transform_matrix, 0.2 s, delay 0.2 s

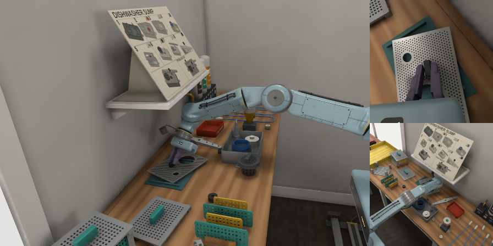R 821 58 37, 28 63 -72, 91 -41 0, 15. Camera 408 931 572, 34 -86 -37, -94 -33 -9
matrix: 0.293 0.914 0.280 0.821 0.662 -0.405 0.631 0.058 0.690 0.000 -0.724 0.037; gripper: 0.015

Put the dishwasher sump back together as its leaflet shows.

matrix: 0.294 0.914 0.280 0.820 0.661 -0.406 0.631 0.057 0.690 0.000 -0.724 0.037; gripper: 0.007
